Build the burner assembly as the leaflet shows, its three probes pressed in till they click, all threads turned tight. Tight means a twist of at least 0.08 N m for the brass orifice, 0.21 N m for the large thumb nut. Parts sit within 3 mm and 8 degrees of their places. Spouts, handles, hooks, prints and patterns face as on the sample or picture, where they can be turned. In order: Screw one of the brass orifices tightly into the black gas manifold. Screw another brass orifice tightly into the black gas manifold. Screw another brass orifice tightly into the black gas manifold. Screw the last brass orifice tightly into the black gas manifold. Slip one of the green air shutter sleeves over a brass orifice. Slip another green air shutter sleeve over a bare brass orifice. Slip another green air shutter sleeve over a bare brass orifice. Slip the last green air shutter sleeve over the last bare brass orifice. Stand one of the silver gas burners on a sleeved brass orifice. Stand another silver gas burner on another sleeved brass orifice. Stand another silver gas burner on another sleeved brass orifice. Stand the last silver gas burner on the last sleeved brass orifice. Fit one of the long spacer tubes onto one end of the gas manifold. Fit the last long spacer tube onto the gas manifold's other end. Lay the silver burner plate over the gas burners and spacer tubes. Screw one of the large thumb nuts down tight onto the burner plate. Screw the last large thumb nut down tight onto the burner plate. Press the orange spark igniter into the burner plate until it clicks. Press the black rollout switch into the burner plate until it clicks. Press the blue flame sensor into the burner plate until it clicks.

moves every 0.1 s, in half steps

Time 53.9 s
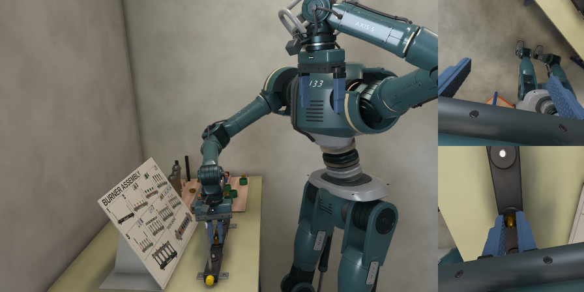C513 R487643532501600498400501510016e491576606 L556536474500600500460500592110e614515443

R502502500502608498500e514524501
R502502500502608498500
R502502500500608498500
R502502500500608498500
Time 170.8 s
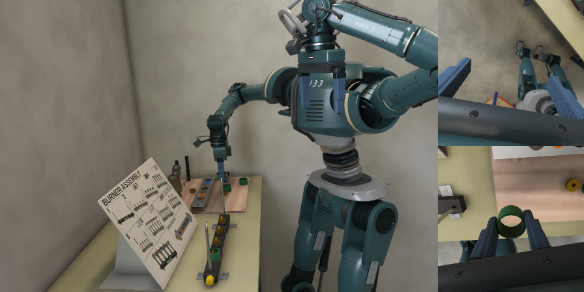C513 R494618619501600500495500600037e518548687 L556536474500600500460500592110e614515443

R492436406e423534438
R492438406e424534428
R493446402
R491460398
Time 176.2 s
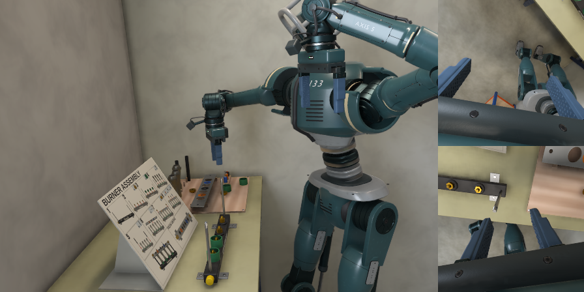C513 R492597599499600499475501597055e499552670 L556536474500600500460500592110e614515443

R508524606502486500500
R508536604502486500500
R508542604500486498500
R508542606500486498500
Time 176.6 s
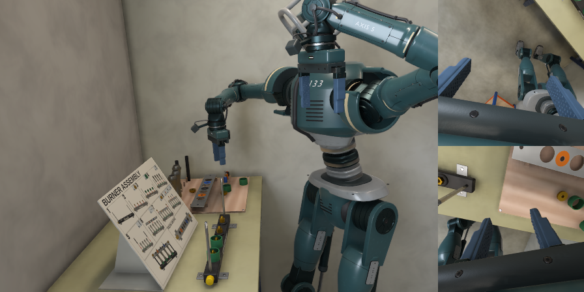C513 R494604621500600499465501594055e519544688 L556536474500600500460500592110e614515443

R506540604502488500500
R508540604502486500500
R508540604500486500500
R508542604500486500500
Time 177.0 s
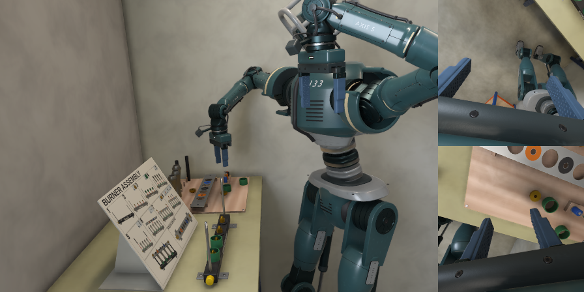C513 R495613643500600499456500590055e538531696 L556536474500600500460500592110e614515443

R508542604500486500500
R509542602500486500500e548468504
R508542594500488500500e536480504
R507548579500490500500
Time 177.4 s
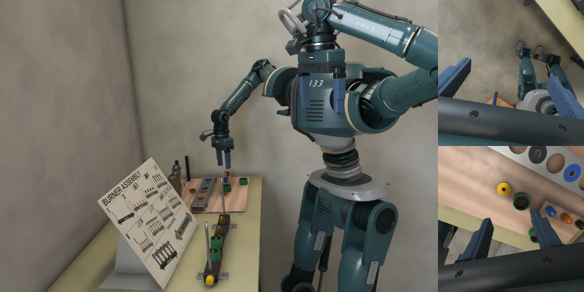C513 R497622664499600499448501585055e548524697 L556536474500600500461500592110e614515443

R504566548500492500500
R502582519
R500572502
R500548498
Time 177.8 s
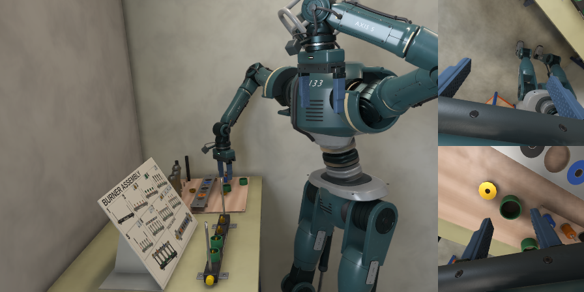C513 R497637668500600499446501584055e542528697 L555536474500600500460500592110e614515443

R500524498
hold
hold
hold
R500508500
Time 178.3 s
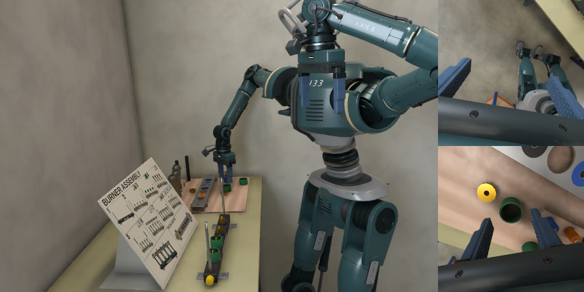C513 R497639668499600499446501584055e540529696 L556536474500600500460500592110e614515443

R500520500502500500500
R502536500
R502542500
R500534500
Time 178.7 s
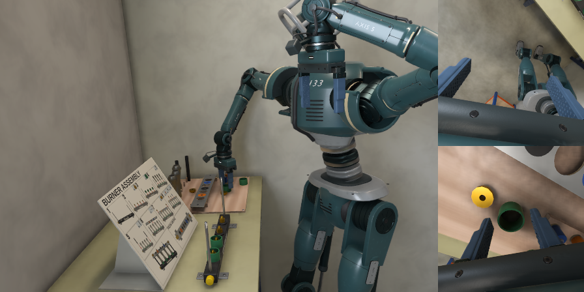C513 R497646668499600500446500584055e536533696 L556536474500600500460500592110e614515443

R500522500
R500514500
R500508500
hold
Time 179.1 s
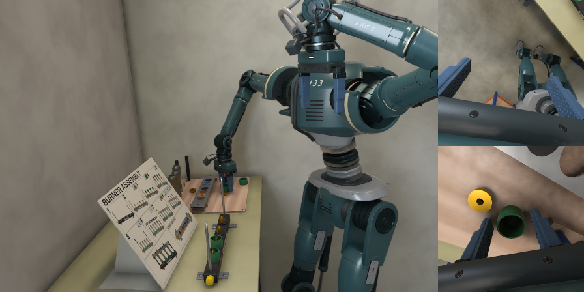C513 R497649668499600500446500584055e534535695 L556536474500600500460500592110e614515443

hold
R500500500500500500460
R500500500500500500460
R500500500500500500460
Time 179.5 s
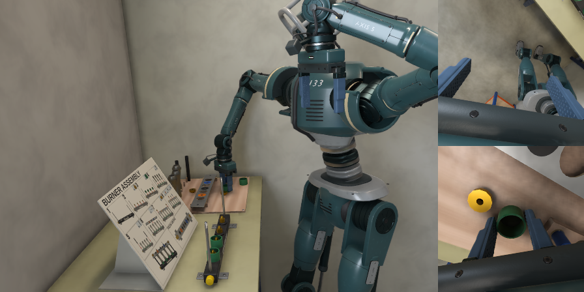C513 R497649668499600500446500584038e534535695 L556536474500600500460500592110e614515443

R500500500500500500460
hold
hold
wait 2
R500484500
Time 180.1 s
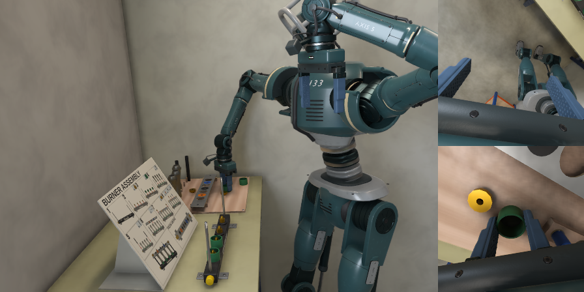C513 R498649668500600500446500584037e534535695 L556536474500600500460500592110e614515443

R498466498
R499450485
R499444469
R496444442
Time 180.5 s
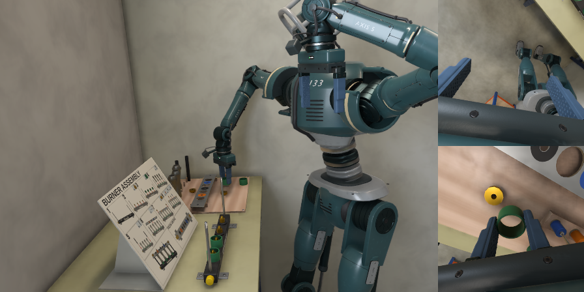C513 R497638663499600500446500584037e538531696 L556536474500600500460500592110e614515443

R493446419
R492448406
R492448406
R492450404
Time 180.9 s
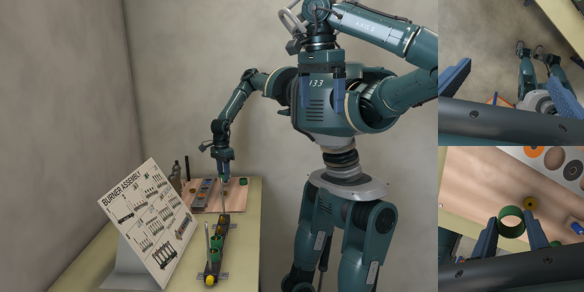C513 R496627644500600500446500584037e535533695 L556536474500600500460500592110e614515443

R492450404
R492450404
R492448404
R494448405
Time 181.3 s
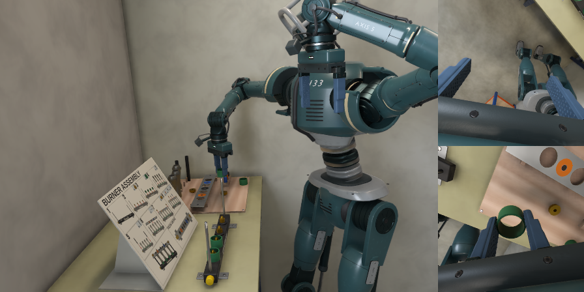C513 R494616623500600500446500584037e524542691 L556536474500600500460500592110e614515443

R494450405
R494450405e419534441
R492452404
R493456402
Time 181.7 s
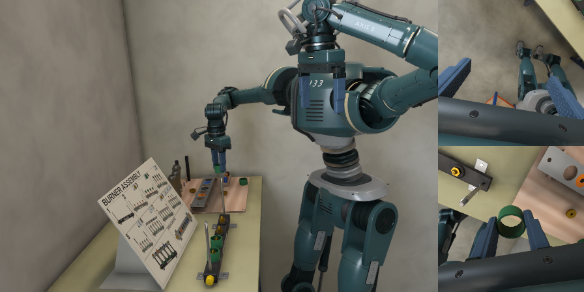C513 R493605603500600500446500584037e507550679 L556536474500600500460500592110e614515443

R493464398500500500500
R494478396
R494494396
R495516411
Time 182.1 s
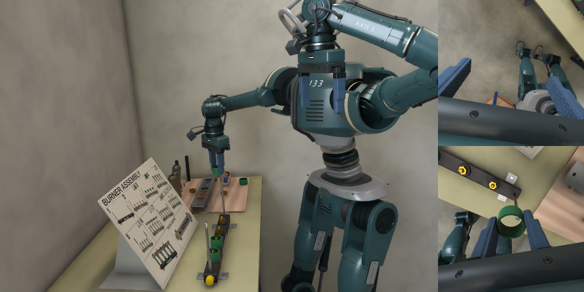C513 R491602581500600501446500584037e492555658 L556536474500600500460500592110e614515443

R496536425
R494558431
R495572429
R495580427
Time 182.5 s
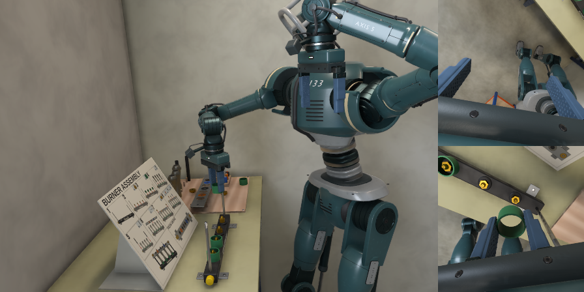C513 R490615566501600501446500584037e487562642 L556536474500600500460500592110e614515443

R497582430
R496584434
R496580442
R497564465
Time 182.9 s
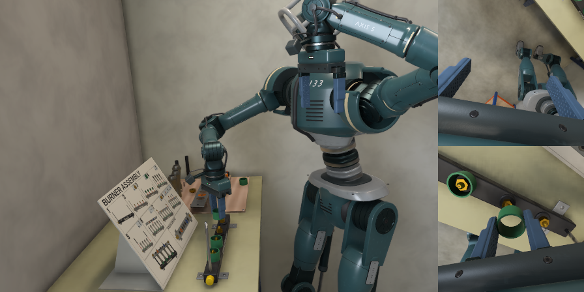C513 R489632553501600501446500584037e488571628 L556536474500600500460500592110e614515443

R499544487
R498522500
R500508500500500500500
R500500500
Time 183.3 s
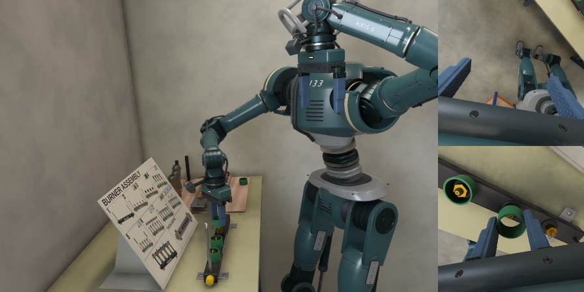C513 R489636552500600500446500584037e489574626 L556536474500600500460500592110e614515443

hold
R500500500
R500510500
R500522500
R500528500498500500500
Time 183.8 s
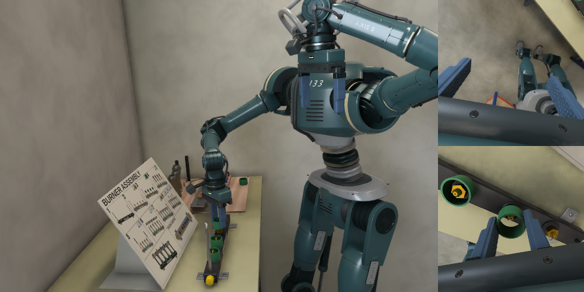C513 R489638552500600500446500584037e489575626 L556536474500600500460500592110e614515443

R500528500
R500524500
R500518500
R500510500
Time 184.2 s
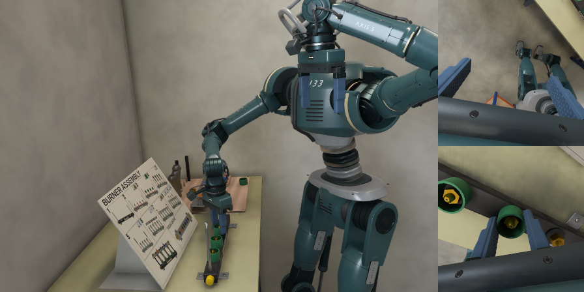C513 R489643552500600500446501584037e491577626 L556536474500600500460500592110e614515443

hold
hold
R500500500500500500513
hold
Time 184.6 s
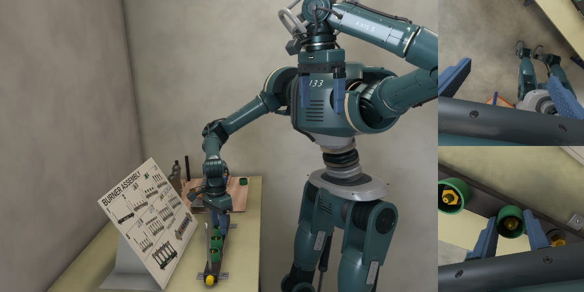C513 R489644552500600499446501584041e491577626 L556536474500600500460500592110e614515443

hold
hold
R500500500
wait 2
R500484500
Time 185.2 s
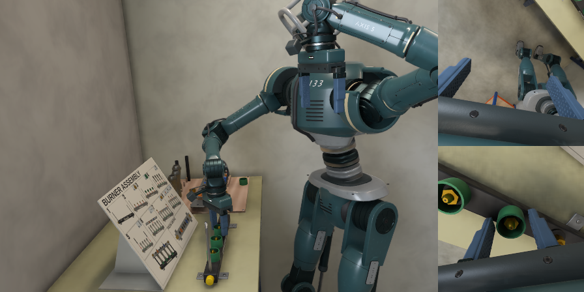C513 R489643552500600500446501584050e491577626 L556536474500600500460500592110e614515443

R500466502
R501444515
R503430533502500500505
R503422554
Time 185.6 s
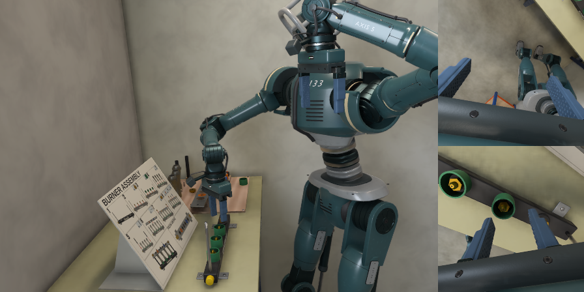C513 R489631557500600500446500584054e489572630 L556536474500600500460500592110e614515443

R504420568e493454570
R504422577e498452577
R503424579
R505428581
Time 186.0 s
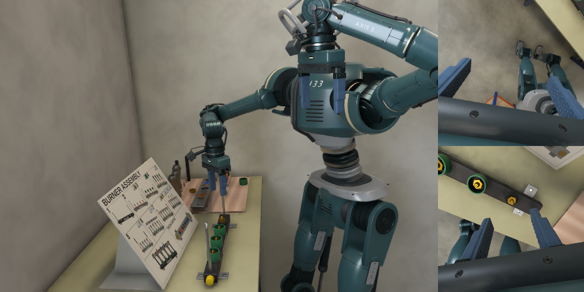C513 R490614573500600500446500584055e488563645 L556536474500600500460500592110e614515443

R506432585
R506450593
R505470601
R505494601
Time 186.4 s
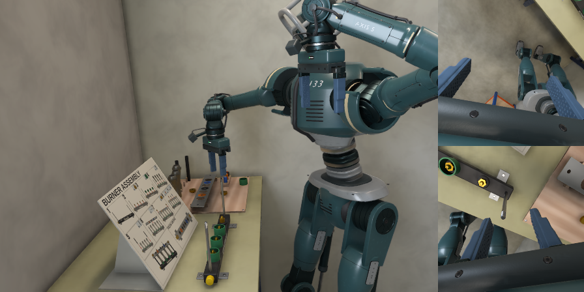C513 R492605593500600500446500584055e496555665 L556536474500600500460500592110e614515443

R507512598
R507524600
R507530602500500500500
R509534602
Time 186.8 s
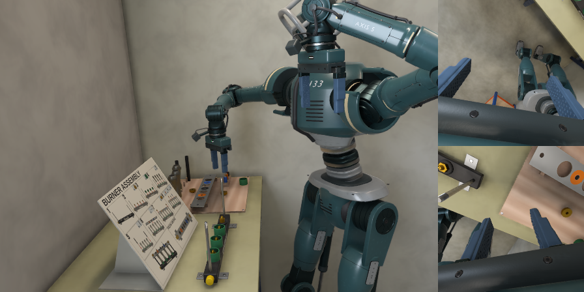C513 R493610614500600500446500584055e513548684 L556536474500600500460500592110e614515443

R510536603
R514536603
R519536602
R523534601
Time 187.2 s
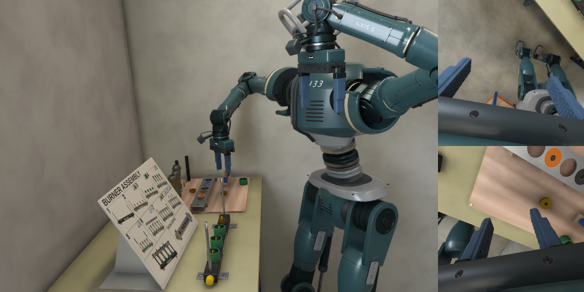C513 R497618636500600500446500584055e532537694 L556536474500600500460500592110e614515443

R527534600e578452519
R534534597e571454511
R538536596e562456505
R541536595
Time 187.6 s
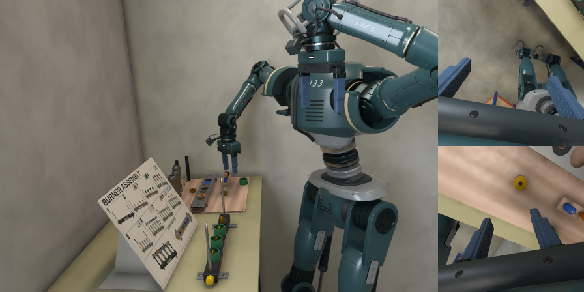C513 R504625657499600500446500584055e547526697 L556536474500600500460500592110e614515443

R541534595
R543534595
R541534595
R538532590500500498500
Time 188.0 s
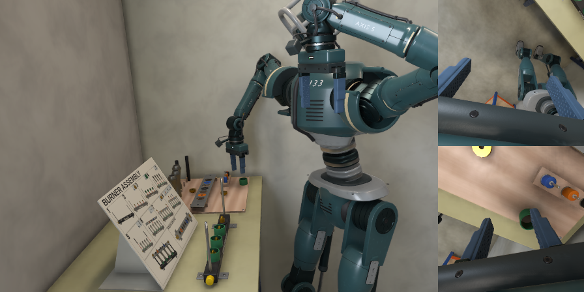C513 R513632677499600500446500584055e555519696 L556536474500600500460500592110e614515443

R532530579e513496499
R522530550
R509526523
R503516505
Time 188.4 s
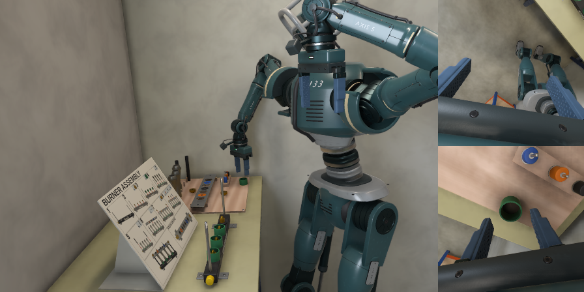C513 R517638686499600500446500584055e555519696 L556536474500600500460500592110e614515443

R500506500
hold
hold
R500510500
R502522498
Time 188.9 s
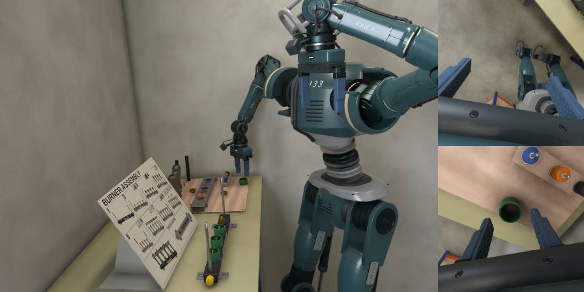C513 R517639686499600500446500584055e554520697 L556536474500600500460500592110e614515443

R502534498
R500542500498500502500
R500536500
R500524500
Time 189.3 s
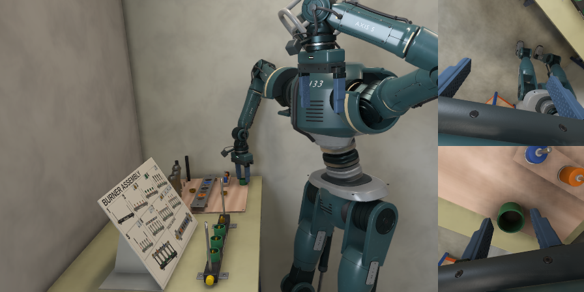C513 R517647686499600499446500584055e549525697 L556536474500600500460500592110e614515443

R500512500
R500508500
hold
hold
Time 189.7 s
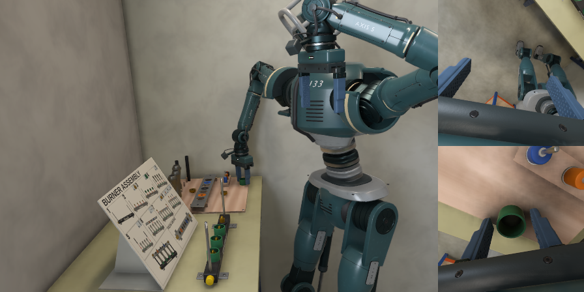C513 R517649686499600499446500584055e547526697 L556536474500600500460500592110e614515443

R500500500502500500460
R500500500502500500460
R498500500500500500460
R498500500498500500460
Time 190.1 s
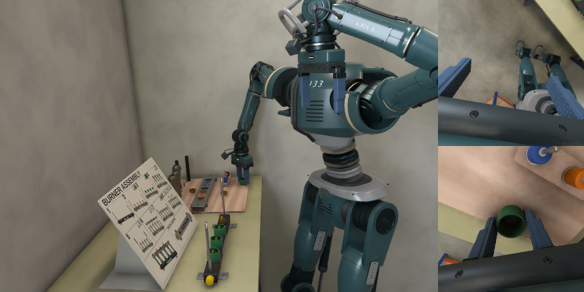C513 R517649686499600500446500584041e547526697 L556536474500600500460500592110e614515443

R500500500500500500463
hold
hold
hold
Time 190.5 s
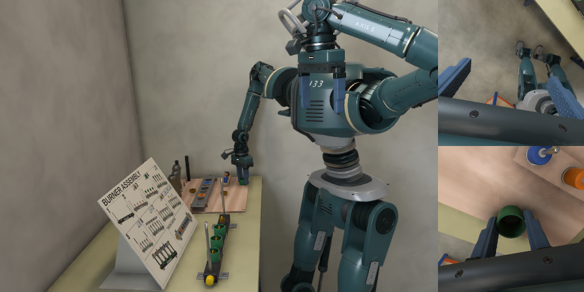C513 R517649686499600500446500584037e547526697 L556536474500600500460500592110e614515443

R498482498
R496464491
R485454464
R473452437e520490502
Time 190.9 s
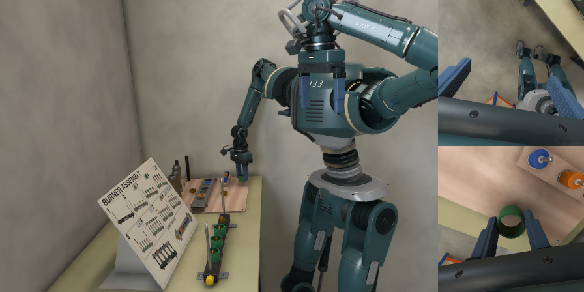C513 R516643683499600500446500584037e550523697 L556536474500600500460500592110e614515443

R464452419e508504502
R460454410e493510503
R459456405e479520502
R457454405
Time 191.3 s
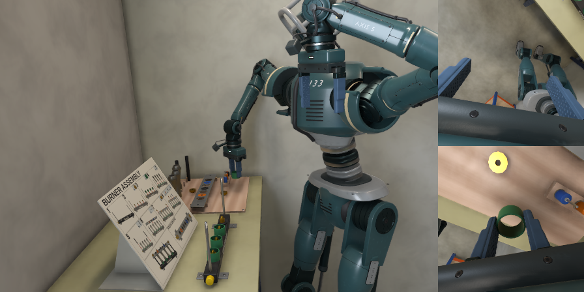C513 R508633664499600500446500584037e550525697 L556536474500600500460500592110e614515443

R459456405
R460456403
R462454404
R466454403
